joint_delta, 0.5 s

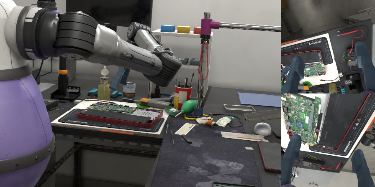R joints 67 35 -53 72 80 -94 -54, 602 -243 897, 3 33 -94, -99 11 0, 100. L joints 106 9 -87 87 -75 96 -101, 445 -18 1041, 0 0 -100, 0 100 0, 100. Torso joints 184. Camera -912 -590 1220, 96 17 -22, 18 -98 6

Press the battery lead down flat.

done
